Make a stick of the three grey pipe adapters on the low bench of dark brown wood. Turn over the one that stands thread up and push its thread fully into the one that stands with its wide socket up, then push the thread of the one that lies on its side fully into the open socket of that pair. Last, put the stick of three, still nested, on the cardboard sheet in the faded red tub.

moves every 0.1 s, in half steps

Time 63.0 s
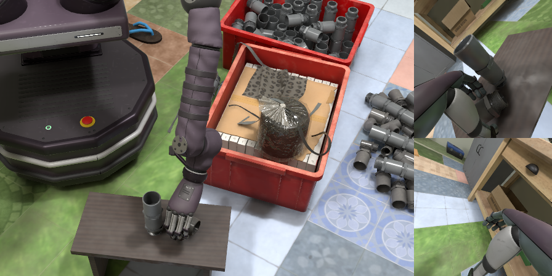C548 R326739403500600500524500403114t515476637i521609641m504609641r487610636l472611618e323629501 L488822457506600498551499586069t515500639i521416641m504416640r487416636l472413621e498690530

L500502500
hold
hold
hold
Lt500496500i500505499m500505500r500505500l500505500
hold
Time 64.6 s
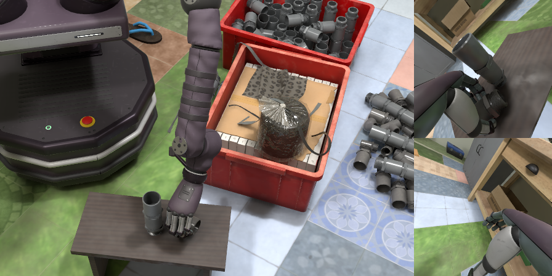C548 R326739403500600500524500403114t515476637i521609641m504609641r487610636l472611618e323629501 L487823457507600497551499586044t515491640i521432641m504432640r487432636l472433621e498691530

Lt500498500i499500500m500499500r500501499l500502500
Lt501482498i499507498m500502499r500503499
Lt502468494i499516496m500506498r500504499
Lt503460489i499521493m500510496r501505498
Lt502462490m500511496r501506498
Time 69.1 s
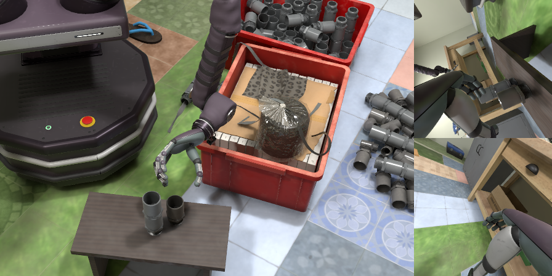C548 R326739403500600500524500403114t515476637i521609641m504609641r487610636l472611618e323629501 L486799473498525403600505499070t515500640i521415641m504416640r488415636l472412621e512692551

L502538506490544495500
L502540504492540495500
L500542502492534495500
L500536500492524495500
L498528498494514498500
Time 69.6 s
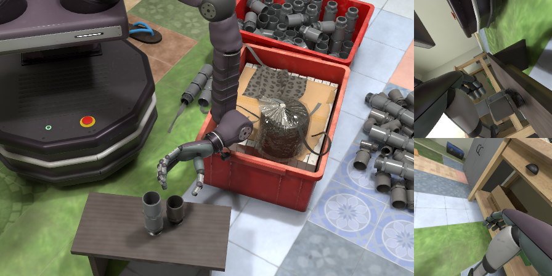C548 R326739403500600500524500403114t515476637i521609641m504609641r487610636l472611618e323629501 L485807474474520406596501474070t515500640i521415641m504416640r488415636l472412621e508706547

L500518498496508498500
hold
L500502500
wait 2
L498502496
L497506490
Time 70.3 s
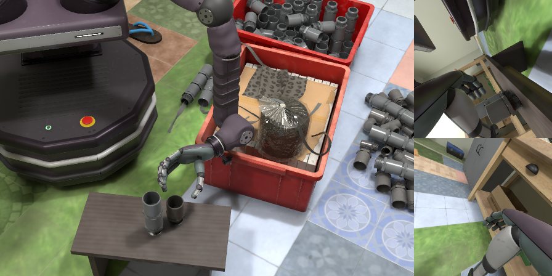C548 R326739403500600500524500403114t515476637i521609641m504609641r487610636l472611618e323629501 L485809474472519406596500471070t515500640i521415641m504416640r488415636l472412621e506709546

L493514480
L492520471
L488526465
L487528461
L488524465
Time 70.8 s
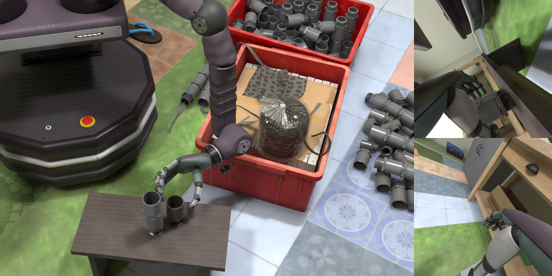C548 R326739403500600500524500403114t515476637i521609641m504609641r487610636l472611618e323629501 L483814468472519406596500471070t515500640i521415641m504416640r488415636l472412621e502716544

L490516469
L493510480
L495506488
L498502494
hold
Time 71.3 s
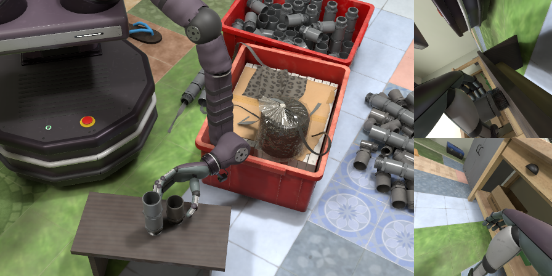C548 R326739403500600500524500403114t515476637i521609641m504609641r487610636l472611618e323629501 L482817463472519406596500471070t515500640i521415641m504416640r488415636l472412621e499720542

hold
hold
Lt500495500i500505500m500505500r500505500l500504500
hold
Lt500496500i500505500m500505500r500505500l500504500
Lt500498500i500505500m500505500r500505500l500504500
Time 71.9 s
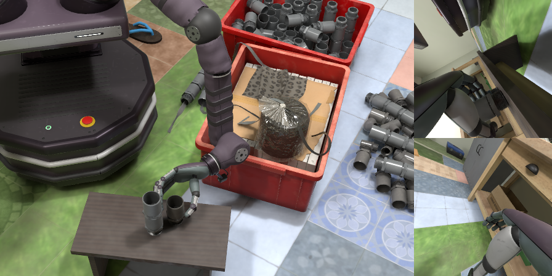C548 R326739403500600500524500403114t515476637i521609641m504609641r487610636l472611618e323629501 L482817463472519406596500471061t515496640i521420641m504420640r488419636l472416621e499720542

Lt500498500i500505500m500505500r500505500l500504500
Lt500498500i500505500m500505500r500505500l500504500
Lt500497500i500505500m500505500r500505500l500504500
Lt500497500i500505500m500505500r500505500l500505500
Lt500496500i500505500m500505500r500505500l500505500
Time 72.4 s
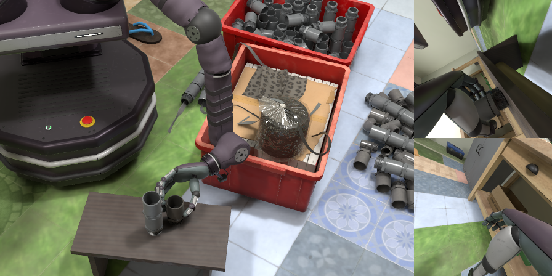C548 R326739403500600500524500403114t515476637i521609641m504609641r487610636l472611618e323629501 L482817463472519406596500471047t515492640i521429641m504429640r488428636l472424621e499720542

Lt500496500i500505500m500505500r500504500l500505500
Lt500501500i500505500m500501500r500504500l500505500
Lt500494499i500503499m500501499r500505500l500507500
Lt501481497i499508497m500504498
Lt502469494i499513495m500507497r500503499
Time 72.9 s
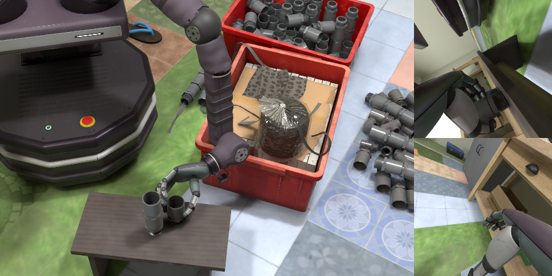C548 R326739403500600500524500403114t515476637i521609641m504609641r487610636l472611618e323629501 L482817463472519406596500471042t515490639i521433640m504432640r488433636l472433621e499720542

L500494500t502468493i499515495m500508497r500504499
L500488502t501468493i499518495m501510497r500505498l500503500
L500474502
L502456502500498500500
L506432502502498498500r501504499
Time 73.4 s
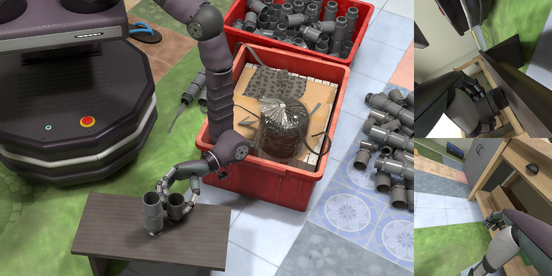C548 R326739403500600500524500403114t515476637i521609641m504609641r487610636l472611618e323629501 L482813463472519406596500472040t516488639i521433641m504433640r487434636l472436621e501716542

L510412507504496498500
L510394507506494496500
L506384504508490497500e531362510
Re498502498 L496378498510486497500e523356514
L483380491514482497500
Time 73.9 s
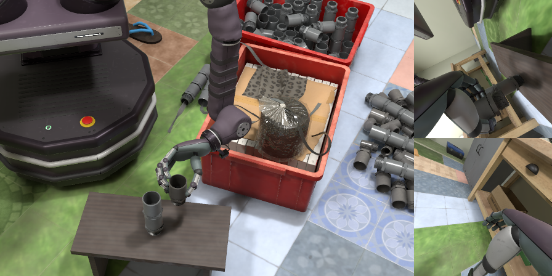C548 R326739403500600500524500403114t515476637i521609641m504609641r487610636l472611618e323629501 L484792464479525405598499478040t516488639i521433641m504433640r488433636l472436621e508689543

L463386479519480493500
L444398470521482489500
L430416463523484486500
L426440463523488482500
L432464467523490482500
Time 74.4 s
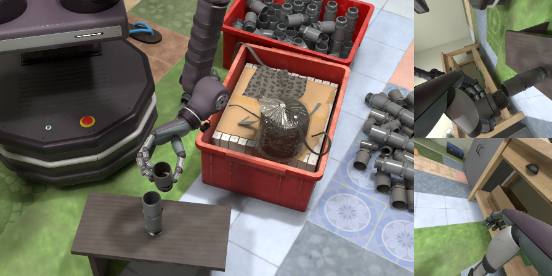C548 R326739403500600500524500403114t515476637i521609641m504609641r487610636l472611618e323629501 L474773457494540408599493491040t516488639i521433641m504433640r488433636l472437621e503661542

L448486474519492483500t499468493
L465500486513494489500
L482508493
L492508497
L498506500
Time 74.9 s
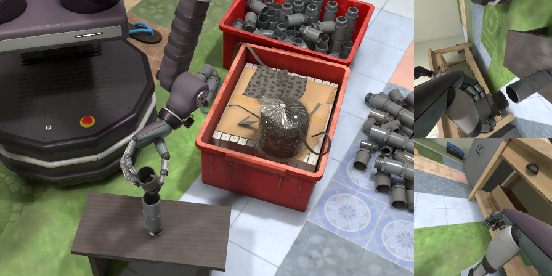C548 R326739403500600500524500403114t515476637i521609641m504609641r487610636l472611618e323629501 L467773454501548412599486494040t516488639i521433641m504433640r488433636l472436621e498655538

hold
hold
L500498502502500500500
hold
hold
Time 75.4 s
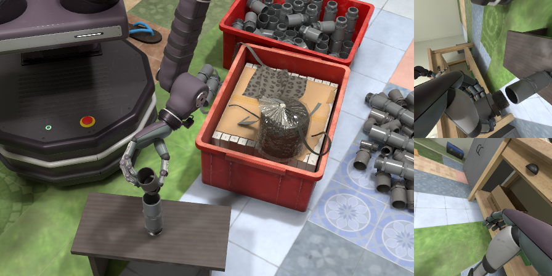C548 R326739403500600500524500403114t515476637i521609641m504609641r487610636l472611618e323629501 L467774454501549413599486493040t516488639i521433641m504433640r488433636l472436621e498656538

hold
L500504500498500498500
L500510500498500496500
L500518498500502494500
L500522496501502492500
L498520494
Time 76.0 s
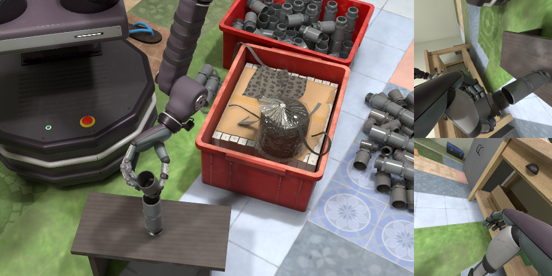C548 R326739403500600500524500403114t515476637i521609641m504609641r487610636l472611618e323629501 L467777453502549413598483493040t516488639i521433641m504433640r488433636l472436621e498657536

L495516490500502496500
L491510485
L489508483498500500500
L493506489492500503500
L498506498483500509500
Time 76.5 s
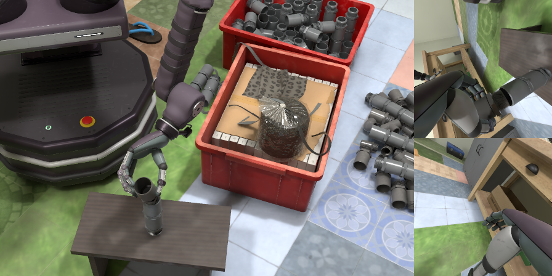C548 R326739403500600500524500403114t515476637i521609641m504609641r487610636l472611618e323629501 L465779451502547412598482492040t516488639i521433641m504433640r488433636l472436621e497661534

L505508508475500514500
L507510515469500516500
L509512517469500516500
L507514517469500516500
L507518515475500512500
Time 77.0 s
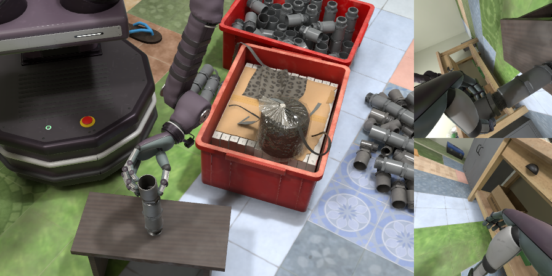C548 R326739403500600500524500403114t515476637i521609641m504609641r487610636l472611618e323629501 L466781453497527404600493495040t516488639i521433641m504433640r488433636l472436621e503673537

L505522512481500511500
L505520508487500507500
L502520506
L502516504
L500512504
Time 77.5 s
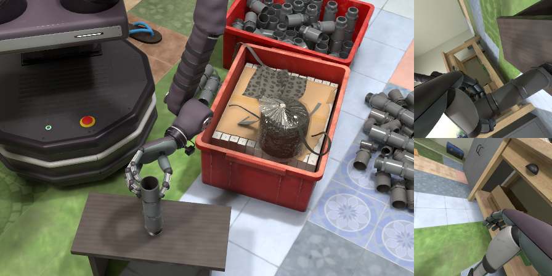C548 R326739403500600500524500403114t515476637i521609641m504609641r487610636l472611618e323629501 L467785454496520402600496496040t516488639i521433641m504433640r488433636l472436621e505683539

L502506502
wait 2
L500504502
Lt499468493i500518494m500509497
hold
L500502502t499484498i500509498m500505499r500502499
